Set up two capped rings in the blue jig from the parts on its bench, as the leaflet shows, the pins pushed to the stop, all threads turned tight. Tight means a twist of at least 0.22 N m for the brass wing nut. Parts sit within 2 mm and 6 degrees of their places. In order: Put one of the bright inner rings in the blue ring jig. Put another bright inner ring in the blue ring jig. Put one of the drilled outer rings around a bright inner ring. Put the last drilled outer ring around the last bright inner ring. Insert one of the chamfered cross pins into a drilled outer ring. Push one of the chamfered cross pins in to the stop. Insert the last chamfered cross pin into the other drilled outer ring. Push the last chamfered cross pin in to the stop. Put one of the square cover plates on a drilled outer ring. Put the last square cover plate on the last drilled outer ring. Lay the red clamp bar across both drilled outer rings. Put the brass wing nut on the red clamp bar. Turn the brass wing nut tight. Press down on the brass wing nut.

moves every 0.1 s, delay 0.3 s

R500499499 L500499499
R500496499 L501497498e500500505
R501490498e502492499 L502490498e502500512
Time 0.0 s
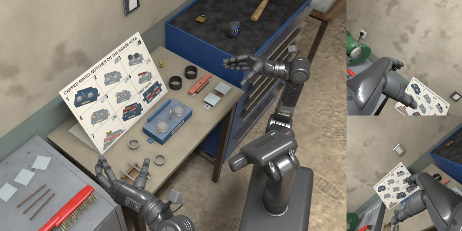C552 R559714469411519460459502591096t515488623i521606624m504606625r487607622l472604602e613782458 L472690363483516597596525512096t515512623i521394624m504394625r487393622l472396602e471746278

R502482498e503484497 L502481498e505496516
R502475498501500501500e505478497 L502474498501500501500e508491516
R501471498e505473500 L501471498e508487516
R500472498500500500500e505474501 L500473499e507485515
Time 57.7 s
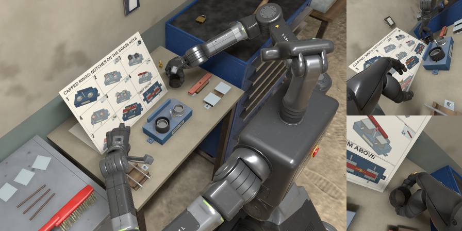C552 R508772519500600500432500574053t515513624i524581625m506581625r490541557l478541552e597693520 L462756423498591541505541409055t515488624i524418626m506419625r490460566l479461559e484727307

R504482469500481500500
R503487472500481500500
R502492474499481500500e503492499
R502495476499481500500
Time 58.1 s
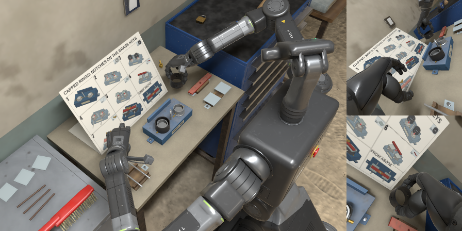C552 R509761506500600500417500556053t515513624i524581625m506581625r490542556l478542551e601688520 L462756423498591541505541409055t515488624i524418626m506419625r490460566l479461559e484727307

R502496476500481500500
R502496476500481500500t502515498m500493499r499501500
R502495476500481500500
R502495476499481500500
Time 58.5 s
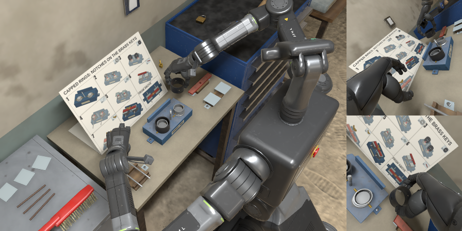C552 R510758496500600500405500532053t515513624i524581625m506581625r490542556l478542551e602686520 L462756423498591541505541409055t515488624i524418626m506419625r490460566l479461559e484727307

R502495477499481500500
R502496477499481500500
R502496477500481501500e494495497
R502497478500483501500
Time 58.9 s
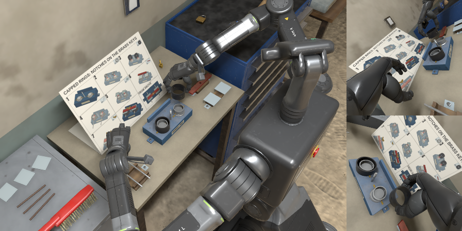C552 R510757486501600500400500505053t516513624i524581625m506581625r490543556l478542551e601685519 L462756423498591541505541409055t515488624i524418626m506419625r490460566l479461559e484727307

R502500481500485500500
R502505487499490500500
R501511494499495500500
R501512499
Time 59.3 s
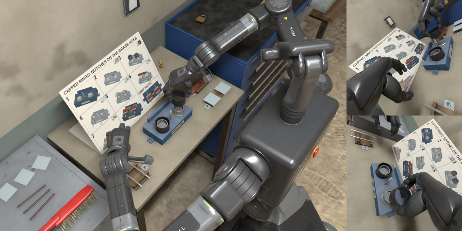C552 R510756477500600501402500480053t516513624i524581625m506581625r490543556l478542551e599683519 L462756423498591541505541409055t515488624i524418626m506419625r490460566l479461559e484727307

hold
R501501500500500500500
hold
hold
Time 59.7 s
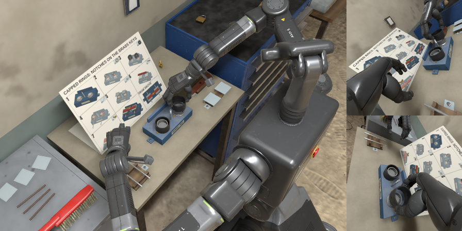C552 R510760474500600500404500473053t516513624i524581625m506581625r490543556l478542551e597686519 L462756423498591541505541409055t515488624i524418626m506419625r490460566l479461559e484727307

R502504501
R502510502
R502514502
R501513501
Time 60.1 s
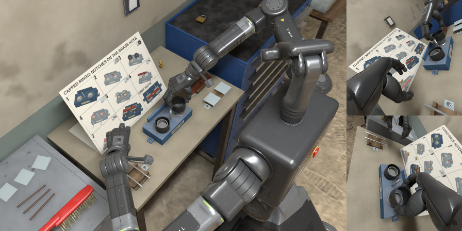C552 R510761474500600500404500473053t516513624i524581625m506581625r490543556l478542551e597686519 L462756423498591541505541409055t515488624i524418626m506419625r490460566l479461559e484727307

R501510500
R501506500e497500499
R502505500t500515499i498492500e497500499
R501504500
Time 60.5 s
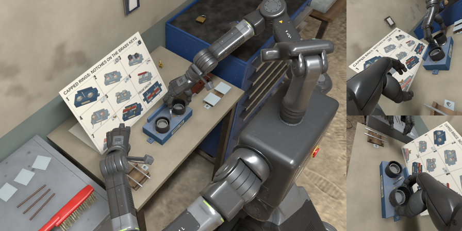C552 R510766475500600500404500473053t516513624i524581625m506581625r490543556l478542551e596690519 L462756423498591541505541409055t515488624i524418626m506419625r490460566l479461559e484727307

R501502500
hold
hold
R501501500t500511499i500494499m500495499
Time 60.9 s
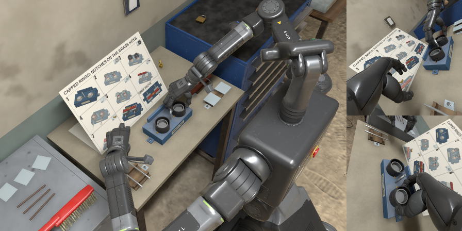C552 R510769475500600500404500473053t516513625i523581626m506581625r490543556l478542551e596690519 L462756422498591541505541409055t515488624i524418626m506419625r490460566l479461559e484727307

Rt500504500i500498500m500498500
Rt500499500i500501500m500501500
Rt500499500i500502500
Rt500498500i500502500m500502500
Rt500498500i500502500m500503500
Rt500494500i500505500m500506500r500499501l500499501
Rt500493500i500506500m500507500r500499502
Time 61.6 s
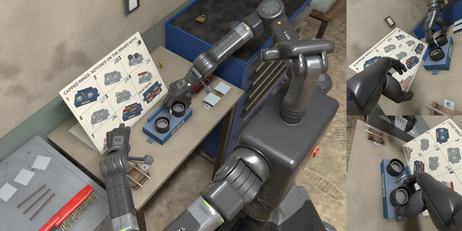C552 R510769475500600500404500473057t515511625i524583626m506583625r490543556l478542551e596690519 L462756423498591541505541409055t515488624i524418626m506419625r490460566l479461559e484727307

Rr500498506l501498505
Rr500499504l501499503
Rl501499506
Rr500498503
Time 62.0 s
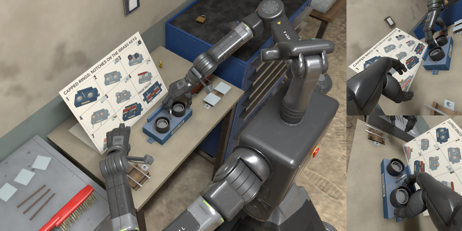C552 R510769475500600500404500473070t515504625i524589626m506590625r490541558l478541553e596690519 L462756423498591541505541409055t515488624i524418626m506419625r490460566l479461559e484727307

Rl500499504
Rr500499503l500500502
hold
hold
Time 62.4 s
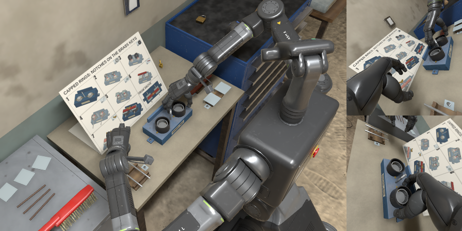C552 R510769475500600500404500473072t515503625i524590626m506590625r490539563l479539559e596690519 L462756423498591541505541409055t515488624i524418626m506419625r490460566l479461559e484727307

Rr500501501 Lt500501500i499499500
Rr500501501 Lt500506501i498493501m500510497
Rr500501501 Lt500514501i495485500m499529480
Lt500519499i494483499m500536460
Lt501518498i494484497m501525456
Lt500511498m501510474
Lt500505499m501502491
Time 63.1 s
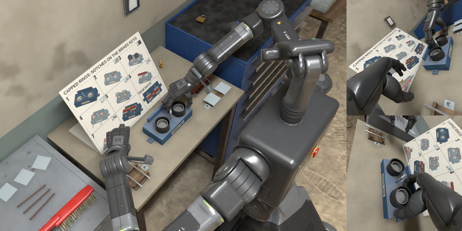C552 R510769475500600500404500473072t515503625i524590626m506590625r490540566l478539560e596690519 L462756423498591541505541409060t515498625i520407626m505440613r490460566l479461559e484727307

Lm500500495
hold
R502496501 L502499499499501501500t500497501i499510502
R502487501 L504501497498503502500t500491501i499515501
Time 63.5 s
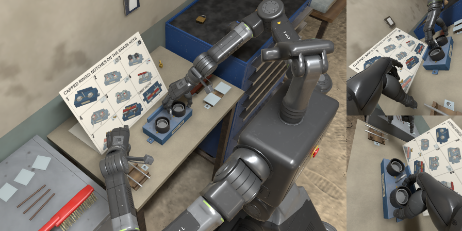C552 R510769475500600500404500473072t515503625i524590626m506590625r490540566l478539560e596690519 L462756423498591541505541409071t515512623i516395624m506457578r490460566l479461559e484727307

R503478505500500502500t500502500i500499500m500498500 L507504495497506503500t500489501i500516496
R508474516499501505500t500505500i500498500m500497500 L510507492495510505500t500489500i500512490
R516476528498503508500t500499500i500501500m500499500 L512508489494512507500t500491497i501512483
R525483539497504511500t500503500i500499500m500498500 L514508488493514508500t500489491i501511487
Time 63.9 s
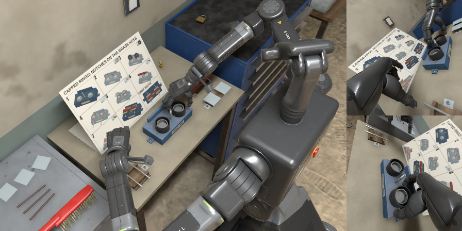C552 R510766475500600500404500473072t515503625i524590626m506590625r490540566l478539560e597688519 L462757422498592540502540408059t515506624i515407625m506456574r490460566l479461559e484726306

R532491545497504514500t500499500m501500500e569512505 L514509488492515509500t501487483i502511493
R536496548497504515500m501500500e570517499 L514510488492515509500t501490485i501510498
R534496546497504515500m500501500e566517493 L514510487492514508500t501489491i501512500
R532497544497504514500e560520490 L513510486493514508500t501490497i501505500
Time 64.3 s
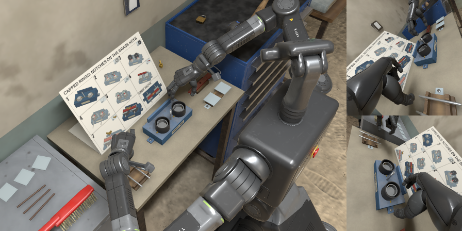C552 R517758487487599498404487477068t515506625i524589626m506588625r490540566l478539560e620690522 L467760417495594533482531407037t515492619i516424608m506456574r490460566l479461559e484725305

R528497539497504512500e551521487 L513510486493515508500t501489499i501505500
R521497530498503509500e535517489 L513510487492515508500t501491500i501504500
R514499520499502506500 L513511487492514508500t500493500
R506499510 L511510488493513507500t500501500i500501500
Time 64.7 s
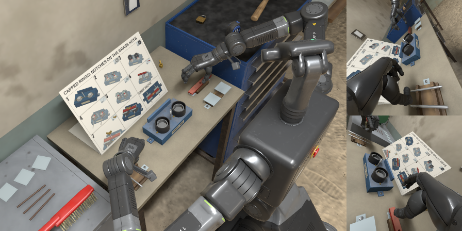C552 R530756505467594495407467484068t515505625i524588626m506589625r490540566l478539560e644698518 L472765411489596525460518410018t517478607i518434608m506457574r490460566l479461559e484723304

R501499503500500501500 L509508489494512506500t500498498i501506497m500500498r500500499l500500499
R499499500 L507506493495509505500t500501500i499500500m500500501r499500500l500500501
L505504495497505503500t500496500m500500501
Lt500496498i500502499m500499500r500500499l500500499
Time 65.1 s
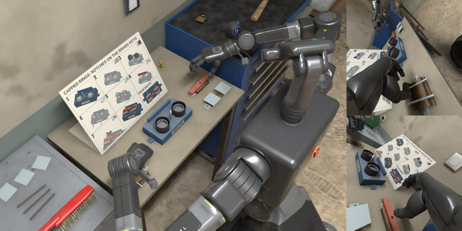C552 R535756512460591494410460486068t515505625i524588626m506589625r490540566l478539560e650701516 L477769406482597518442504418010t517472607i518438608m506457574r490460566l479461559e484723304

Lt501500500i500499500m500500499r501500500l500501500
L500499500500500500500t500500501m500500501l500501500
Lt500500501m500500501r500500501l500500501
hold
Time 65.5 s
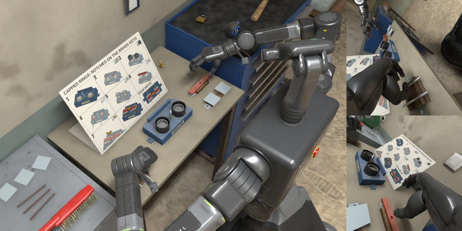C552 R535756512460591494410459486068t515505625i524588626m506589625r490540566l478539560e650701516 L478771404480597515437499422005t517468605i518440607m506456574r490460565l479461559e484723304

hold
R499500499
R498500499 L500500501
R498500499
hold
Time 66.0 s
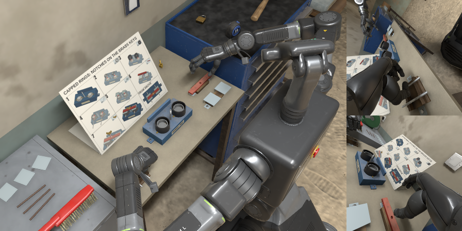C552 R535756512460591494410459486068t515505625i524588626m506589625r490540566l478539560e650701516 L478771404480597515437499423006t518468606i518438607m506456574r490460566l478461560e484723304

hold
L499500500
L498502501498500497500
L497505503495501494500
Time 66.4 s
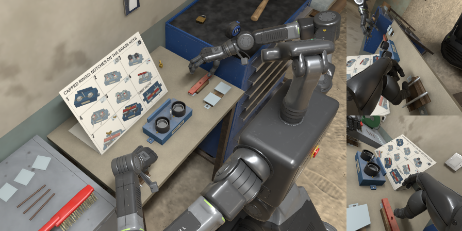C552 R534756512460591494410459486068t515505625i524588626m506589625r490540566l478539560e649701516 L478771404480597515437499422006t518468606i518438607m506456574r490460566l478461560e484723305

R500500500 L495507504493501491500
L494508505493501490500
L494509504493500490500
L495509504493500491500
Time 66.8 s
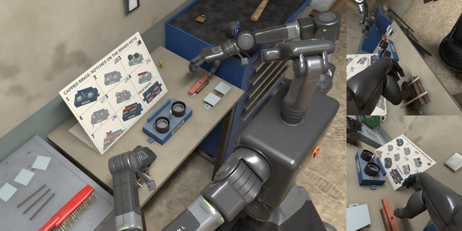C552 R534756512460591494410459486068t515505625i524588626m506589625r490540566l478539560e649701516 L477773405487599510436499423006t518468606i518438607m506456574r490460566l478461560e482728309

L496512502494500494500
L498514501497500497500
L499515500
L500513500
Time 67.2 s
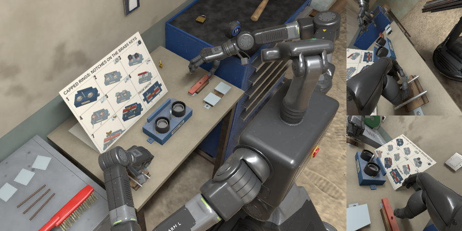C552 R534756512460591494410459486068t515505625i524588626m506589625r490540566l478539560e649701516 L476777406499600501436500423006t518468606i518438607m506456574r490460566l478461560e480734316

L500508500500500500500
hold
hold
hold
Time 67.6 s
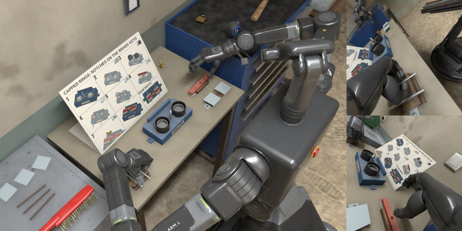C552 R534756512460591494410459486068t515505625i524588626m506589625r490540566l478539560e649701516 L476782406500600500436500423006t518468606i518438607m506456574r490460566l478461560e481736317

Lt500495500i500504500
hold
Li500505500
Li500505500
Li500505500
Lt500504500i500505500
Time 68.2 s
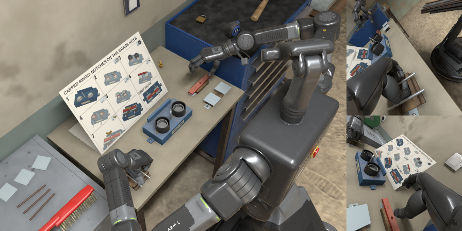C552 R534756512460591494410459486068t515505625i524588626m506589625r490540566l478539560e649701516 L476782406500600500436500423000t517464606i518441608m506456574r490460566l478461560e481736317

Lt500502499i500501499
Lt501498499i501503498m500500498r500500499l501500499
Lt501494498i501505497m500500497r500500497l501500497
Lt501494498m500500497
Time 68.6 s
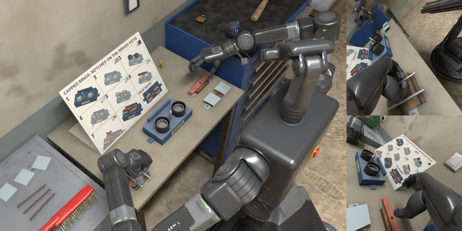C552 R534756512460591494410459486068t515505625i524588626m506589625r490540566l478539560e649701516 L476782406500600500436500423000t517465606i519446608m506456574r490460566l478461560e481736317

Lt500497499i500502499m500500497r500500497l501500497
Lt500497499i501504499m500500497r500500497l500500497
Lt500496499i501504498m500500497r500500497
Lt500495498i501505497m500500497r500500497l500500498
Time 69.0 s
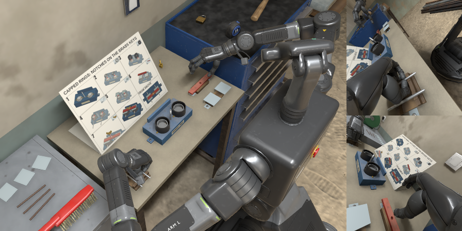C552 R534756512460591494410459486068t515505625i524588626m506589625r490540566l478539560e649701516 L476782406500600500436500423000t518463605i519447607m506456571r490460563l479461557e481736317

Li501506497m500500497r500500497l501499498
Lm500500497l501499498
Lm500500497r500499498l500499498
L501499499m500500497
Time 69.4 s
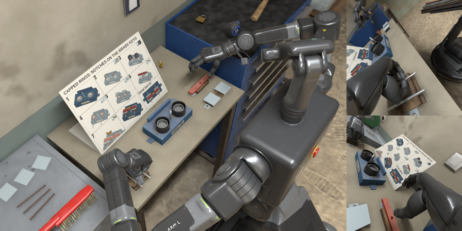C552 R534756512460591494410459486068t515505625i524588626m506589625r490540566l478539560e649701516 L476782407500600500436500423000t518463606i519447608m506456567r490460560l479461554e481736317

L501493499
L502486500m500499498r499499499l500499499
L507483504t501496499i501505497m500499499
L514486509501500500500t500498500i500503498m500499500r499498499
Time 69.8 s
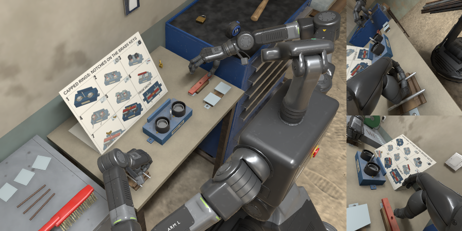C552 R534756512460591494410459486068t515505625i524588626m506589625r490540566l478539560e649701516 L476782406500600500436500423000t518462606i519447608m507456564r490459558l479460552e480736317

L525491516501500499500i500502498m500500502r500499501l500500501
L534494523502499498500m500501503l500501502e497507513
L541494528502499498500m500501503r500500502
L543494529502499498500m500501503
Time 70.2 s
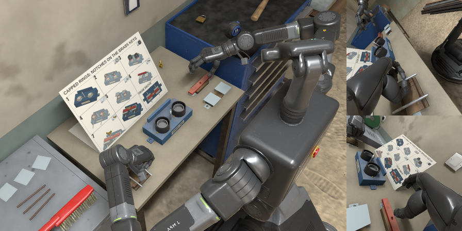C552 R534756512460591494410459486068t515505625i524588626m506589625r490540566l478539560e649701516 L479776409500600500436500423000t518463606i519447608m506455563r490458557l478459551e480736319

L545495530503499498500
L544495530503499498500
L544495531503499498500
L542496533503499497500
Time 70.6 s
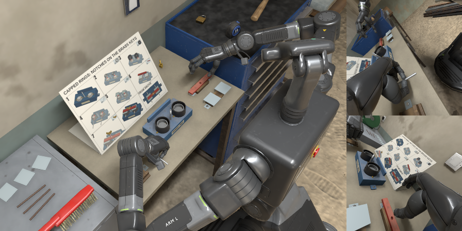C552 R534756512460591494410459486068t515505625i524588626m506589625r490540566l478539560e649701516 L494775418503600502437503423000t517463606i519447608m506456566r490458559l478460553e479739325

L540496535504499497500
L538497537504499497500
L536497539504498497500
L532498540504498497500t501498499i501504498r500500501l501500501
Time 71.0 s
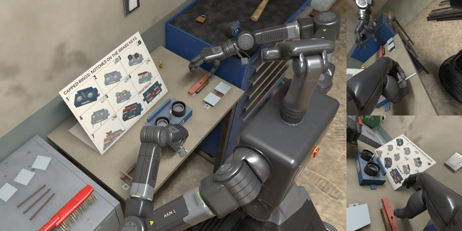C552 R534756512460591494410459486068t515505625i524588626m506589625r490540566l478539560e649701516 L514773433506600506438509422000t517463606i519447608m506456567r490458559l478460553e479750342

L528498536504498497500i501504497m500499499r500501500l501500500
L523499530504499497500t501497498i501505497m500499498r500500499l501499499
L511502521503499498500t500496498r500499498l500499498
L500505513t500495498i500505497m500500497r500499498
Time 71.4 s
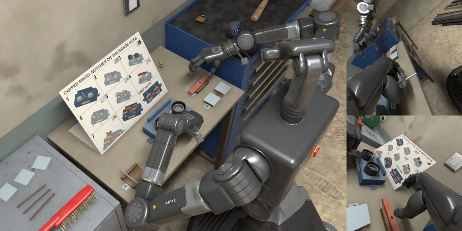C552 R534756512460591494410459486068t515505625i524588626m506589625r490540566l478539560e649701516 L528772449510599511440515421000t518463606i520447608m506456567r490458559l478460554e484756360

L496505505t500497499i500504498r500499498
L497502501t500499499i500503498m500500499r500501500
Lm500500502r500501501l501500501
Lm500500503r500501502l501501502
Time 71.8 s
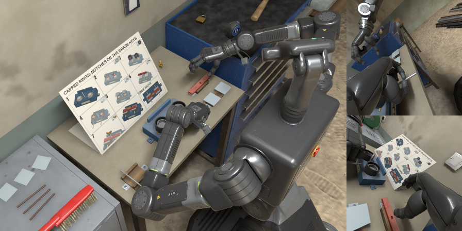C552 R534756512460591494410459486068t515505625i524588626m506589625r490540566l478539560e649701516 L532774458512598514442519421000t518463606i519447608m507455564r490457557l478459552e486758365

hold
hold
hold
L500499498
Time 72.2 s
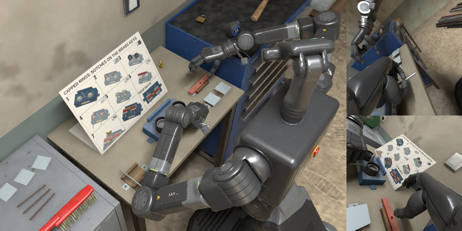C552 R534756512460591494410459486068t515505625i524588626m506589625r490540566l478539560e649701516 L532774458512598515442519421000t518463606i519447608m507456566r490458559l479459553e486758365

hold
L499499498
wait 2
L500499499
L500499499500501499500
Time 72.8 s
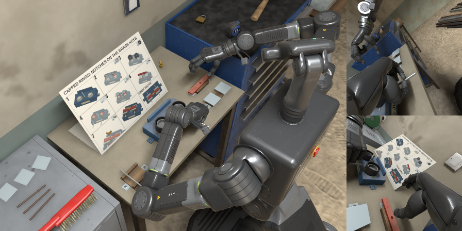C552 R534756512460591494410459486068t515505625i524588626m506589625r490540566l478539560e649701516 L532774458512598515442519421000t518463606i519447608m507456566r490458559l479460554e486758364

L500499499501502498500
L500499499502503498500
L500499499502503498500
L500499499501504497500
L499499499501504497500
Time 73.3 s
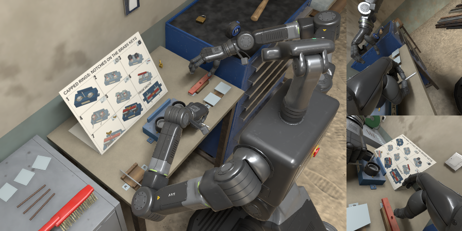C552 R534756512460591494410459486068t515505625i524588626m506589625r490540566l478539560e649701516 L532774458514598515441520422000t518463606i519447608m507456566r490458559l479460554e486758364

L499499499502504497500
L500499499502503497500
L500499499501503497500
L500500499501503498500
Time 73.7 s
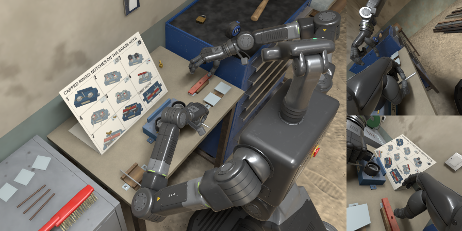C552 R534756512460591494410459486068t515505625i524588626m506589625r490540566l478539560e649701516 L532774458518597516437524426000t518463606i519447608m507456566r490458559l479460554e486758363

L498499501501503498500
L496499502
L495499503
hold
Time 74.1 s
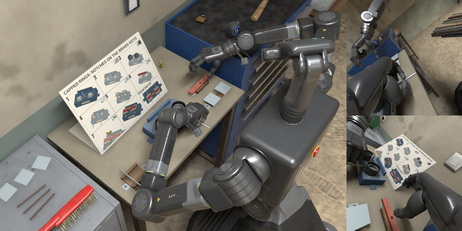C552 R534756512460591494410459486068t515505625i524588626m506589625r490540566l478539560e649701516 L532774458522596517435528429000t518463606i519447608m507456566r490458559l479460554e486758363

hold
hold
L498499500
L495500502
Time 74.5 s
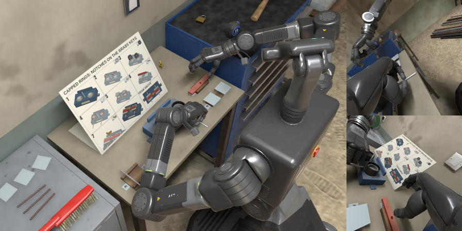C552 R534756512460591494410459486068t515505625i524588626m506589625r490540566l478539560e649701516 L531774459524596517435528430000t518463606i519447608m507456566r490458559l479460554e486758364

L494500503
L495499503
L497499501
hold
hold
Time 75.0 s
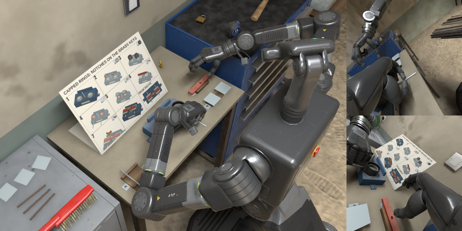C552 R534756512460591494410459486068t515505625i524588626m506589625r490540566l478539560e649701516 L530774460524596517435528430000t518463606i519447608m507456566r490458559l479460554e486758365

L500499499
hold
L498499501
L495499503500501500500
L492499506
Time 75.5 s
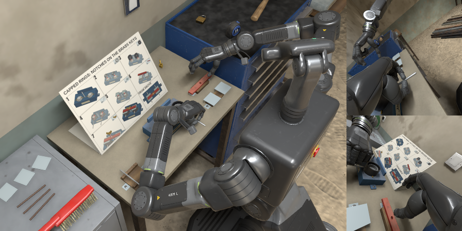C552 R534756512460591494410459486068t515505625i524588626m506589625r490540566l478539560e649701516 L529774460524596517435528430000t518463606i519447608m507456566r490458559l479460554e486758365

L490499507
L489499507
L489499508
L489499508
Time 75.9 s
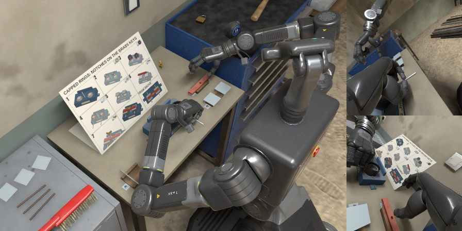C552 R534756512460591494410459486068t515505625i524588626m506589625r490540566l478539560e649701516 L526774463524596516434528430000t518463606i519447608m507456566r490458559l479460554e485757367

L490499507
L491499506
L492499505
L493499504
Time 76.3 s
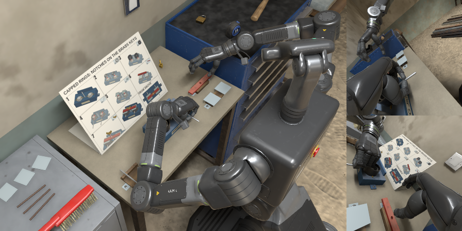C552 R534756512460591494410459486068t515505625i524588626m506589625r490540566l478539560e649701516 L522774466524596516434528430000t518463606i519447608m507456566r490458559l479460554e485756370

hold
hold
hold
Lt500499500i501502499m500500501r500500501
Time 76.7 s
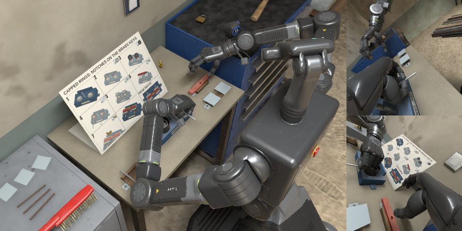C552 R534756512460591494410459486068t515505625i524588626m506589625r490540566l478539560e649701516 L519774468524596516434528430000t518463606i519447608m507456566r490458559l479460554e485755371

Li500501500r500500501
Lt500501500i500499500m500500499r500500499
Lt500501500i499498500m500500499r500500499
Lt500503500i500498500
Lt500503500i500497500
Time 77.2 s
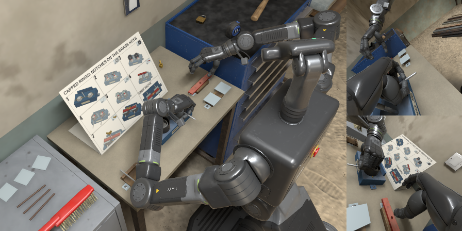C552 R534756512460591494410459486068t515505625i524588626m506589625r490540566l478539560e649701516 L519774468524596517434528430000t518464606i519447608m507456567r490458560l479460554e485755371

Lt500508501i499490500m500500502r500500502l500500502
Lt500505501m500500506r500500503l500501504
Lt500503500r500500504
Lm500501505l500501504
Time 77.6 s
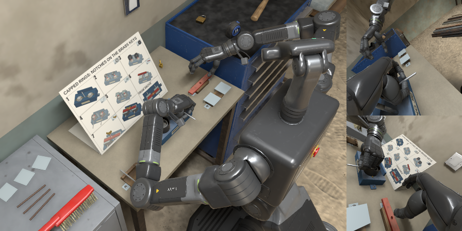C552 R534756512460591494410459486068t515505625i524588626m506589625r490540566l478539560e649701516 L519774468524596517434528430002t518466606i519444608m507456566r490459559l479460554e485755371

Lm499501504r500500502l500500502
Lm499500503r500500502
Lm499500504
Lm500499504r500501501
